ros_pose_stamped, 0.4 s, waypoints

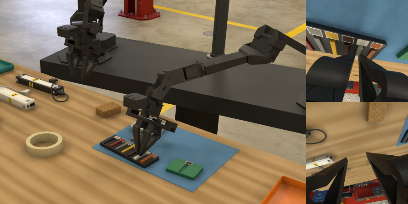R 425 -257 124, 41 -8 -91, 23 97 2, 40. L 592 45 26, 51 -11 -86, 28 96 5, 7. Camera 1523 501 657, -82 -37 -43, -43 90 3
right_pose: {position: {x: 0.4254, y: -0.2566, z: 0.1242}, orientation: {x: 0.114, y: 0.970, z: -0.015, w: 0.215}}
right_gripper: {position: 0.0397}
left_pose: {position: {x: 0.5925, y: 0.0446, z: 0.0257}, orientation: {x: 0.144, y: 0.953, z: -0.016, w: 0.268}}
left_gripper: {position: 0.0067}

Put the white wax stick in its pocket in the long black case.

right_pose: {position: {x: 0.4254, y: -0.2566, z: 0.1241}, orientation: {x: 0.114, y: 0.970, z: -0.015, w: 0.214}}
right_gripper: {position: 0.0395}
left_pose: {position: {x: 0.5936, y: 0.0457, z: 0.0257}, orientation: {x: 0.143, y: 0.953, z: -0.015, w: 0.268}}
left_gripper: {position: 0.0182}
